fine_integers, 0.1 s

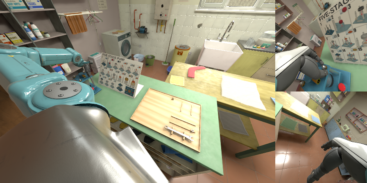R 371 -450 1142, 0 0 -100, 97 -24 0, 96, tips 15 -12 123, 21 106 124, 4 106 125. L 158 804 1036, -1 0 -100, -36 -93 0, 11, tips 15 -29 124, 15 -65 125, 6 -43 74. Base. Head 53 45. Camera 90 65 1458, 43 57 -70, 80 -60 0
37110,-45025,114221,-24777,-19302,72,9600,1503,-1201,12308,2121,10562,12425,404,10632,12533,15769,80389,103554,30843,-5761,-85,1073,1512,-2850,12443,1546,-6503,12540,625,-4344,7440,0,0,0,9220,7791

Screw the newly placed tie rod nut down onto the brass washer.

37089,-45017,114223,-24778,-19302,72,9600,1500,-1198,12309,2123,10560,12426,403,10630,12534,14786,79754,103554,30842,-5758,-83,1039,1532,-2840,12441,1524,-6447,12522,602,-4348,7468,10,-8,-5,9216,7792
